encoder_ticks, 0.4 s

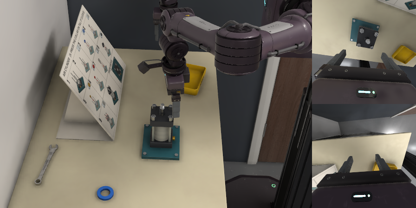R joints 98 62 -124 103 -63 -2 -140, 435 -327 946, 0 0 -100, -100 0 0, 69. L joints 109 48 -117 119 -68 9 -13, 406 168 1047, -4 -9 -99, 14 -99 9, 110. Torso joints 850. Base. Camera 424 1305 1995, 2 -76 -65, -100 -4 2
3164,2749,639,3223,1334,2021,453,69,3290,2593,716,3400,1269,2149,1904,110,850,0,0,2048

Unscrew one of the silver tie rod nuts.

3164,2749,639,3223,1335,2021,453,69,3336,2548,660,3395,1269,2133,1835,110,850,0,0,2048
